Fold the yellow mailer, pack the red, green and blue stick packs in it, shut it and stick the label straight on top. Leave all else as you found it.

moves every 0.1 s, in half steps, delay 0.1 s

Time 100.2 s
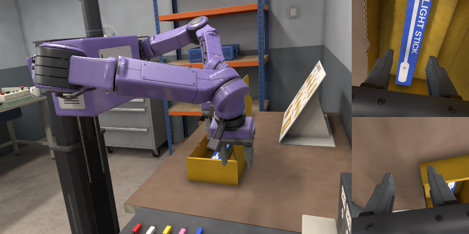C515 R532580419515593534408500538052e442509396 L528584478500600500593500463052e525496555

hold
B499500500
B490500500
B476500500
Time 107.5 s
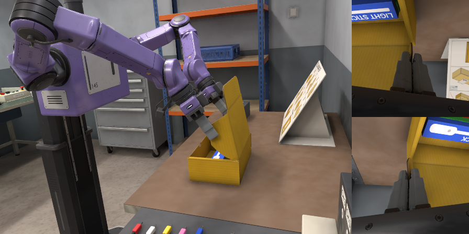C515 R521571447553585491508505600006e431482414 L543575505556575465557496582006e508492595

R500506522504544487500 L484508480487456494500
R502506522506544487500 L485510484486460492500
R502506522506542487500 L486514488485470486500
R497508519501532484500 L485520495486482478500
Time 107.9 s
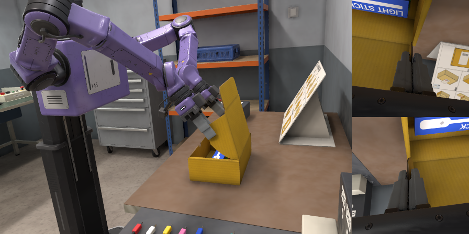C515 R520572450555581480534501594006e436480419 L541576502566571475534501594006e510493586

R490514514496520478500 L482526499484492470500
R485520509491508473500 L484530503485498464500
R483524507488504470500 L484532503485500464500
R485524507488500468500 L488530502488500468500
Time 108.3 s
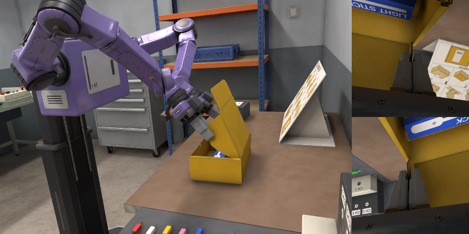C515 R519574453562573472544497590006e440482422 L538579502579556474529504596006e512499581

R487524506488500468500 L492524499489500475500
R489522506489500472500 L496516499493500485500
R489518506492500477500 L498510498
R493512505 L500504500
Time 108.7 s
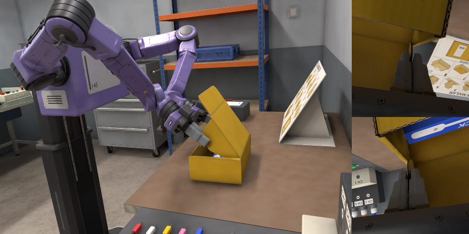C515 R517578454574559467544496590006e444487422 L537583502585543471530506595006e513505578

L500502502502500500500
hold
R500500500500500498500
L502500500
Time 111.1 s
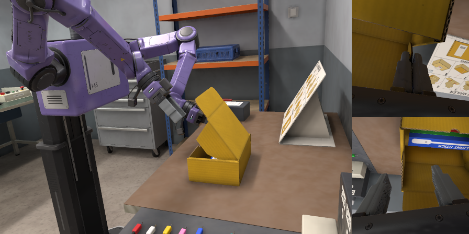C515 R498558464557580479510518598065e423465423 L537583502586543471530505595006e513505578

R500448522490466534500
R512452522489464530500
R524456520489462528500
R530460521490460526500
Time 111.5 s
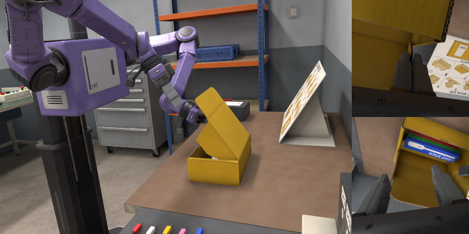C515 R499549468545588484487524596065e421464423 L537583502586543471530505595006e513505578

R534462520490458526500e528518499
R536462520490458524500e533518502
R536462520490458524500e538518507
R538462520490458524500
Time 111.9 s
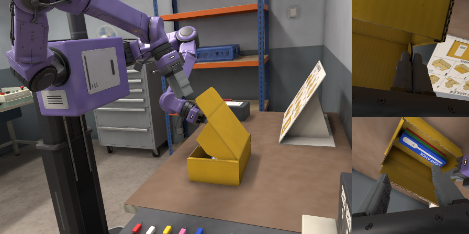C515 R504543471535593488461526588065e426467423 L537583502586543471530505595006e513505578

R540466517492458524500
R544474516492458522500
R549486513493458519500
R557502510495456519500
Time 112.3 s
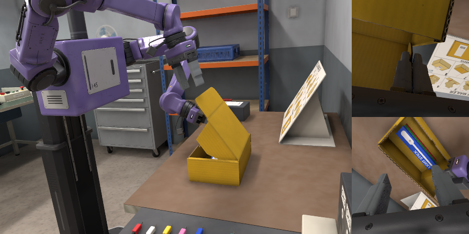C515 R512538474524597491438523575065e434469427 L537583502586543471530505595006e513505578

R564514505497456519500
R568524504499456518500e565556523
R569526502499456516500e564560527
R568528504499456516500
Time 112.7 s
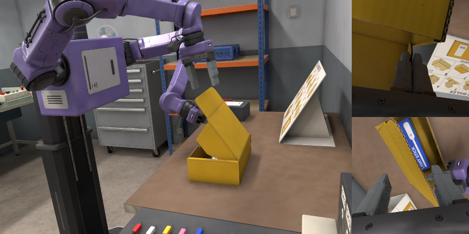C515 R522541475515599495418515556065e445478431 L537583502586543471530505595006e513505578

R556528504499460514500
R538528507498468511500
R512530508499480506500
R488530510
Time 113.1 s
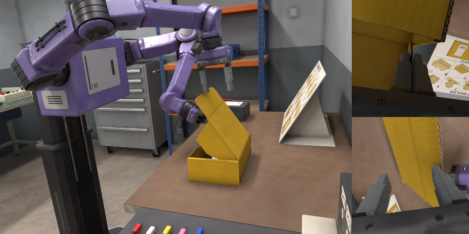C515 R530546476508600497408509538065e452485437 L537583502586543471530505595006e513505578

R474534511500496500500
R470540512
R474546511 L500500500500500500500
R479552508e499516484
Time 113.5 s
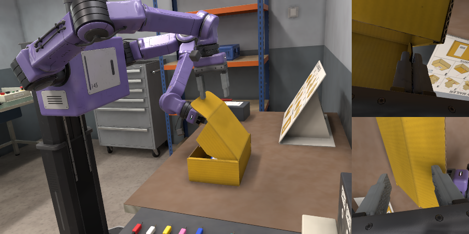C515 R525551478508600497407508536065e451485435 L537583502586542470530505595006e513505578

R485556505e503522485
R492558501
R498560498
R508558497
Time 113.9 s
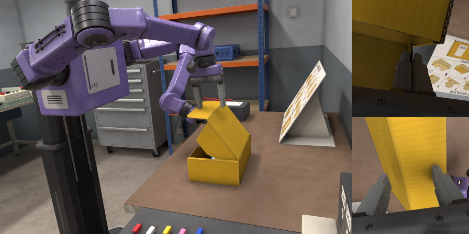C515 R524560479508600497407508537066e452489433 L537583502586542470530505595006e513505578

R513556494500500502500
R521558490501500506500
R524558487501500506500
R523552490500502502500
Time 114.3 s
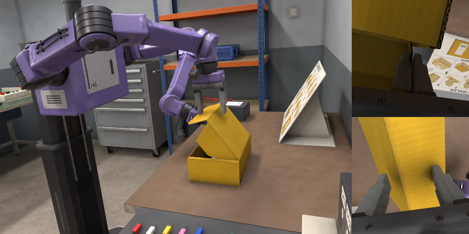C515 R525567478503600498407503536065e455493434 L536583502586541470531505595006e513506578

hold
hold
L498498500
hold
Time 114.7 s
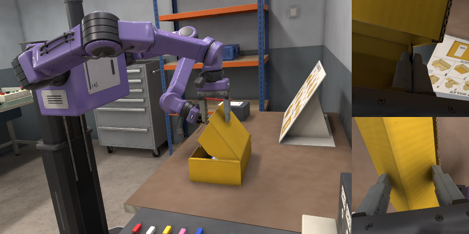C515 R526569478503600499407503537066e456495435 L537583502586543471530505595006e513505578

hold
R504506497500500502487 L499498504500500500510
R505508495501500504500 L494494509
R507510495501500506500 L480488514
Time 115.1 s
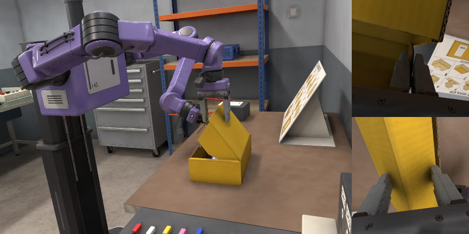C515 R527569477503600499407503536055e456495435 L536583503585543470530505595016e513505578

R508512497501502506500 L466482516
R508514497 L457478518505502507500
L455476518509506515500
L459476520514508524500
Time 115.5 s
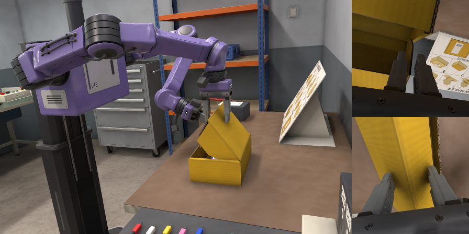C515 R528570477500600500407500537053e457496437 L530579506584546470531504595016e512502581

L461478521518510529500
L467480518517510527500
L477484516514508522500
R498510498499500494500 L493488519513508516500
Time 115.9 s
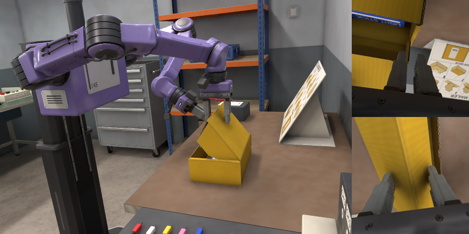C515 R528570477500600500407500537053e457496437 L524576509574560471536500593016e510494588

R494516501496500487500e491496483 L514488530512508510500
R488524502490500477500e483490475 L535486547518512509500
R483530505486502468500 L552480562521516506500
R481534506485502464500 L560476572526520508500e458480605
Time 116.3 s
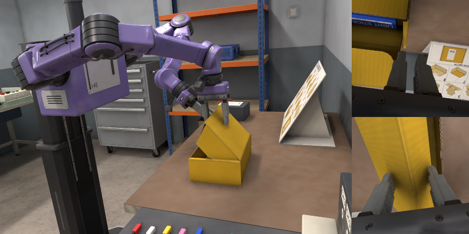C515 R526573477510599495408511536054e455495433 L528573516569567472542494590016e507490599

R479536508485500462500 L558476575526520508500e454482604
R481538507485500462500 L550478564524518508500e458490583
R483538507485500464500 L539484548518514507500
R485536507488500468500 L523490528511508504500
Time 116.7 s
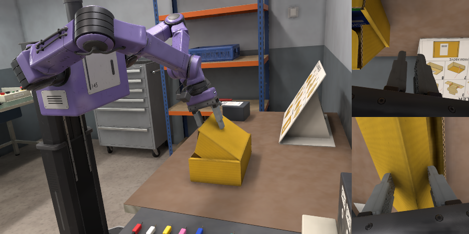C515 R523579479532594487413535534054e452491432 L537570527563573474552485584016e499488614

R485534507491500475500
R485528507496500489500
R485522505503500504500
R483514505507500519500
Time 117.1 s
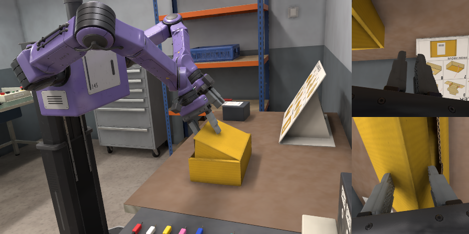C515 R521583480542589483417545533055e453490434 L538569529562574475554483583016e498488616

R483510505512500530500 L500500500
R483508505515500538500
R483506507515500540500e506532489
R485508507514500534500
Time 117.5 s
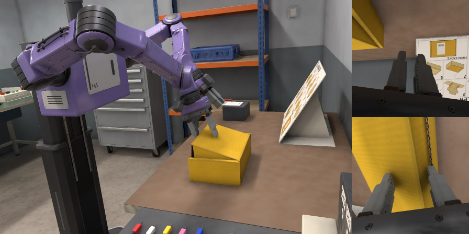C515 R518585480525596490410527535053e453493432 L538569529562574475554483583016e498488616

R487508506511500526500
hold
R496502503503500508500
hold
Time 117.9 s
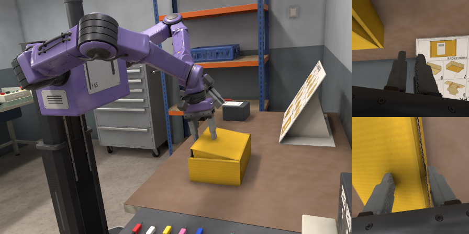C515 R517585481514599494408515536053e454496432 L538569529562574475554483583016e498487615

hold
R500500500500500500500
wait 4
R498502500503500508509 L498504502503506504514
R494506501507500515500 L494510503503512508500
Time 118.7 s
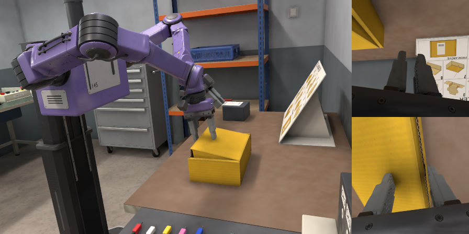C515 R517585481513599495408514536057e454496432 L538569529562574475554483582016e498487616

R492510503511500525500 L491516508506522513500
R491514504512500532500 L489522508507530517500
R492516503512500530500 L488524510506538519500
R494516503511500525500 L488524510503542518500
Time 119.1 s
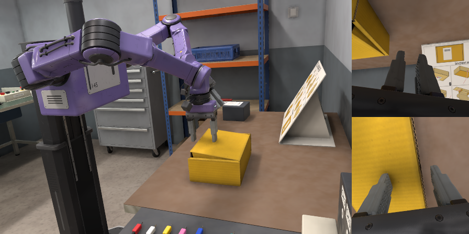C515 R516587482498600501407498537062e456500433 L537572530551580469567485573030e496488620

R496520501507500517500 L486520511499544516500
R498522500 L485518509496544513500
R498520500 L487516508494544511500
R498510500 L489514508491544508500
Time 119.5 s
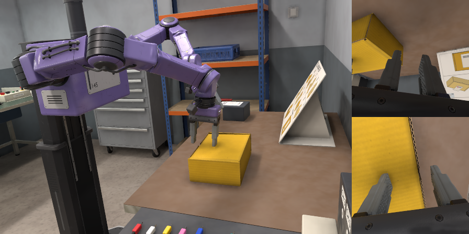C515 R516590482491600504407490537062e457503434 L534576531534584457584493554030e493491626

R498492500 L492512510486544502500e475542543
R499474494 L496510509482544499500e472558550
R506460468500502500500e486484480 L498508511479542494500e468566550
R515452434500504498500e480484467 L498504513478540490500
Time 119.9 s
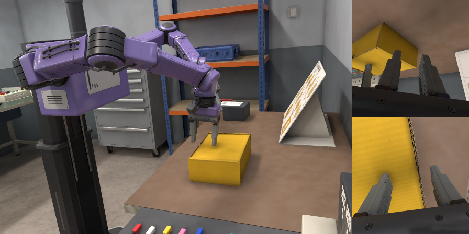C515 R516587481491600504408490537062e457502433 L533578533521579443595498532030e488499633

R523462402497506496500e472492456 L501500514477536484500
R527470381497506494500 L505500515474532478500
R532478372497506494500 L511498518473528474500
R531480370497506494500 L514498522472524468500
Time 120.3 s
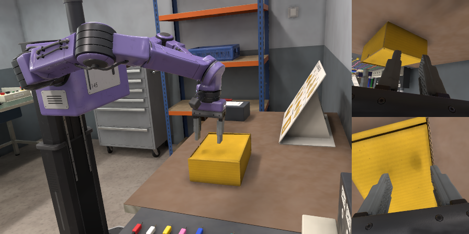C515 R520581463494600503409493540062e452500426 L534578535516568428599491514030e482510640

R532480372497508494500 L517496525475518464500
R530480373497508492500e478510467 L519496527477514462500
R530482375497508492500 L523496528480508459500
R527484379497506494500 L526498532482504458500
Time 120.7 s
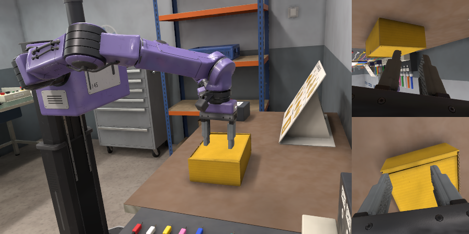C515 R525578442497600502410497544062e448501420 L537577540522553418596472508030e475517645

R524486398497506494500 L527498536486498456500
R519488423 L529498539490496455500
R510492455 L528498542493492452500
L530498541496490454500e443558512
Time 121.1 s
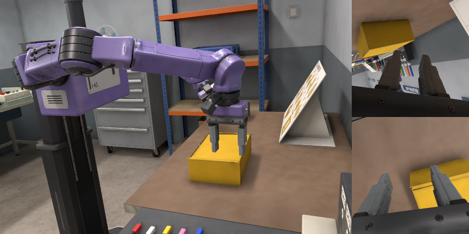C515 R528575427500600501411499546062e447503419 L542577546535540415586450512030e467524648

L528500544500486455500
L529500546504484457500
L527502548509480458500
L527502550511478459500
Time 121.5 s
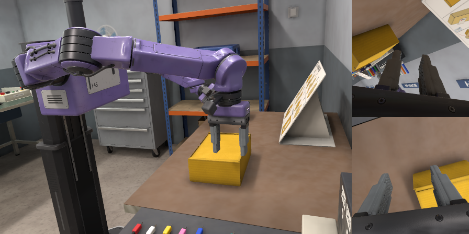C515 R528575426500600500411499546062e447503419 L547577554551530419569430518030e457534649

L525504550513478461500
L524504553518478462500
L524504553520476464500
L522504555523474467500
